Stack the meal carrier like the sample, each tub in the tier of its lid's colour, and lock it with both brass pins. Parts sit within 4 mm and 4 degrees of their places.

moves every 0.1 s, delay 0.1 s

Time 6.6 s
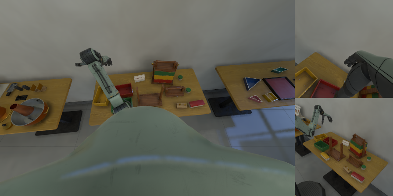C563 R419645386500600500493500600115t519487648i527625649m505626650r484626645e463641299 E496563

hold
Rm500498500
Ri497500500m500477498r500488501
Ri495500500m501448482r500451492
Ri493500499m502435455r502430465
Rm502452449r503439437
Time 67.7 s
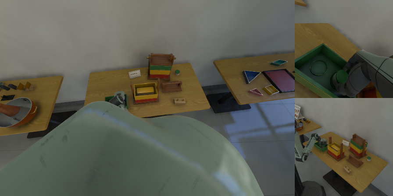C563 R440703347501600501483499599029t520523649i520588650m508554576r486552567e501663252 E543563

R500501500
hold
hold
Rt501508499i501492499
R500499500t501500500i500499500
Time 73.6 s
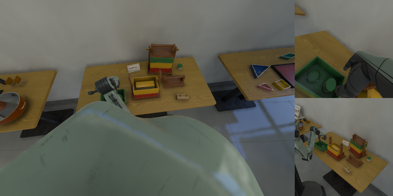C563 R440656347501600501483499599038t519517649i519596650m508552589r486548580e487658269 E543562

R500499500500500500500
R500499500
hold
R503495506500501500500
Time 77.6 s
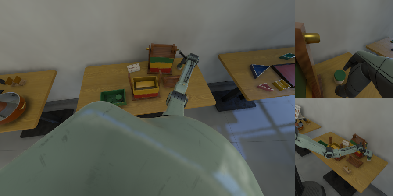C563 R582672433471590532575501567038t519517649i519596650m508552589r486548580e542629312 E543563

R505507518501503500500
R501503511
hold
hold
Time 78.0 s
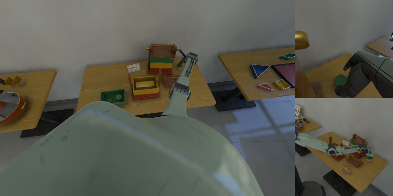C563 R585675439471590534577501564038t519517649i519596650m508552589r486548580e544619319 E543563

hold
hold
R500502500
R500510500t500496500i500503500
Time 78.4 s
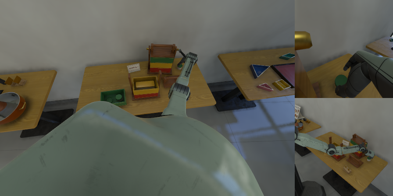C563 R585675439472590534577500564038t519517649i519596650m508552589r486548580e544619319 E543563

R500518500t500495500i500504500
R500520500
R500517501
R500509501
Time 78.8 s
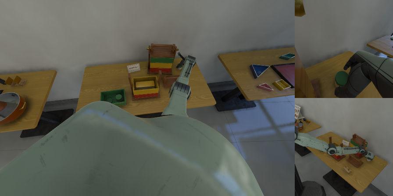C563 R584683439472590534577500564044t519513649i519599650m508552589r486548580e544618320 E543563

R500502500
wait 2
Rt500502500i500499500
Rt500506500i500496500
hold
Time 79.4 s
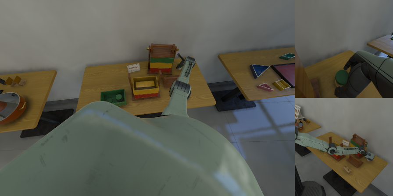C563 R585684439472590534577500564043t519513649i519599650m508552589r486548580e545616321 E543563

Ri500495500
Rt500504500i500495500
Rt500504500i500494500
Rt500504500i500494500
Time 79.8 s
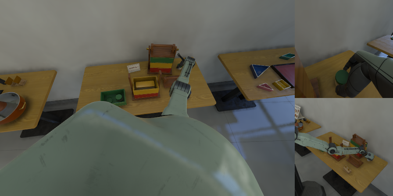C563 R585684439472590534577500564036t519519649i519594650m508552589r486548580e545616321 E543563

Rt500504500i500494500
Rt501502499i501496499
Rt501508498i501491498m500500498r500500498
Rt502514497i502486497m500500496r500500496
Rt501516498i501485498
Rt501516498i502485498m500500496r500500496
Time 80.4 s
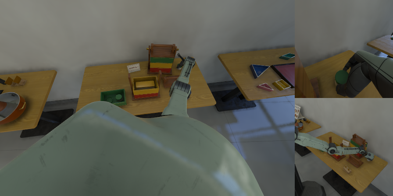C563 R585684439472590534577500564030t519522648i520589650m508552587r486548578e545616321 E543563

Rm500500496r500500497
Ri502485497m500500496r500500497
Rm500500496r500501497
hold
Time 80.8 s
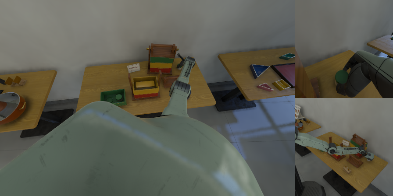C563 R585684439472590534577500564028t519523649i520588650m508553582r486548573e545616321 E543563

Rm500500496r500501497
R500497500e500498499
R500492500m500501497r500501497e500493499
R500486500e500486499
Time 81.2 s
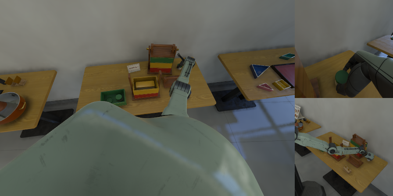C563 R585684439472590534577500564028t519523649i519588650m508553578r486550570e545617321 E543563

R500481499e500483499
R500477499m500501499r500502499e500483498
R500476499e499483498
R500477500e500481499
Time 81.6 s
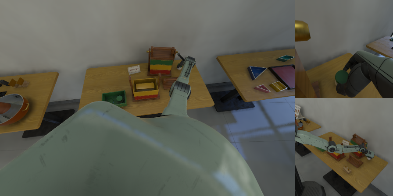C563 R585683439472590534577500564029t519523649i519588650m508554576r486551568e544617320 E543563

R500479501e500480500
R500481500e500481500
R500481500e500481500
R500481500e500481500
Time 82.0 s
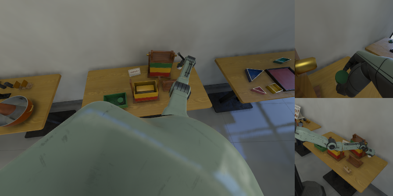C563 R585682439472590534577500564029t519523649i519588650m508554576r486552567e544617320 E543563

R500481500e500481500
R500482500e500481500
R500482500e500481500
R500481500e500482499
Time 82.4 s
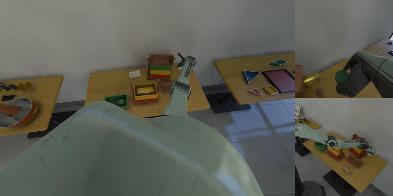C563 R585682439472590534577500564029t519523649i519588650m508554576r486552567e544616320 E543563

R500481500e500482499
R500482499e500482499
R500482499e500481500
R500480500e500481500
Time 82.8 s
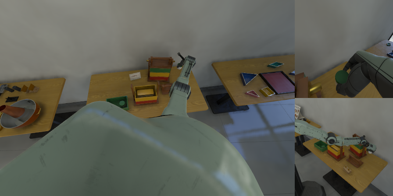C563 R584682439472590534577500564029t519523649i519588650m508554576r486552567e544617320 E543563

R500480500e500481500
R500481500e500480500
R500481500e500480500
R500481500e500481500
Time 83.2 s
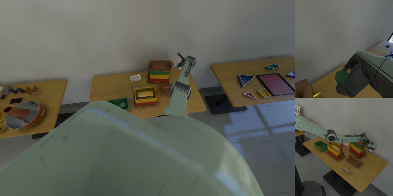C563 R585683439472590534577500564029t519523649i519588650m508554576r486552567e544617320 E543563

R500483500e500480500
R500488500e501479501
R500493500e501487501
Re500497500
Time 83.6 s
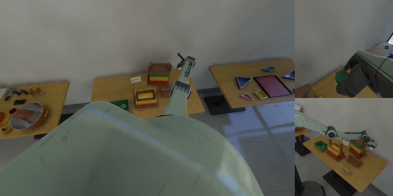C563 R585683439472590534577500564029t519523649i519588650m508554576r486552567e545616321 E543563

hold
hold
hold
R497497493
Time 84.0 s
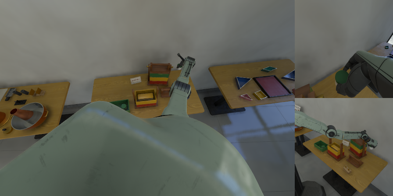C563 R584684439472590534577500564029t519523649i519588650m508554576r486552567e545617321 E543563

R494494487500499500500
R492493484
R490490481501498500500
R488490477
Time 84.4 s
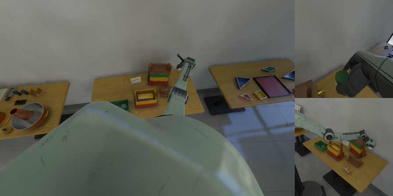C563 R582682435472590534577500564029t519523649i519588650m508554575r486552567e542626315 E543563

R488489475500498501500
R486488473500497501500
R484487470499497500500
R483486467499497500500
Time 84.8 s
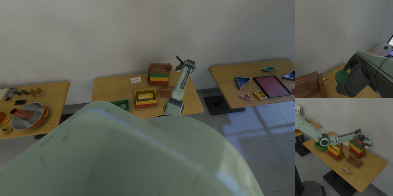C563 R577677424471589534575499567029t519523649i519588650m508554575r486552567e537638304 E543563

R479485464500496501500
R474486461500496501500
R470486460499496501500
R466488461499496501500
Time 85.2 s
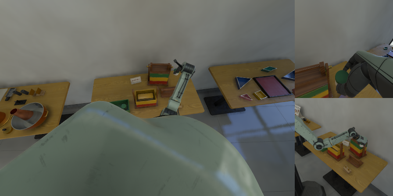C563 R567671408469589533572499570029t519523649i519588650m508554575r486552567e531649291 E543563

R463490463499495500500
R460493465499495500500
R458495468499495501500
R456498470499496501500
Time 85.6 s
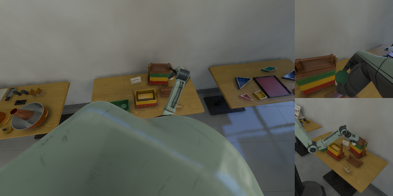C563 R551666391468590530568499574029t519523649i519588650m508554575r486552567e523657278 E543563

R454499472500496501500
R454500473500496501500
R453501473499495501500
R453501473499495501500
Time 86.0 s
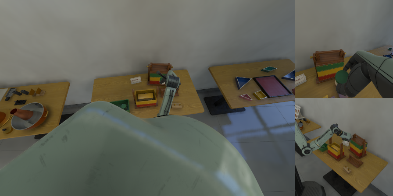C563 R531666378466590529564499577029t519523649i519588650m508554575r486552567e514661264 E543563

R453501473499496501500
R453501474500496501500
R453501474500496501500
R453500474499496500500
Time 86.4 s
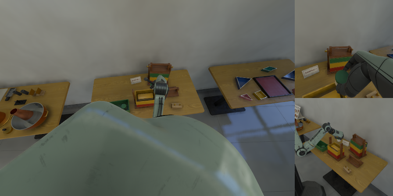C563 R513666367465590527560500580029t519523649i519588650m508554575r486552567e509663252 E543563

R453501474499495500500
R453502474500495501500
R453504475500496501500
R452506476500496501500
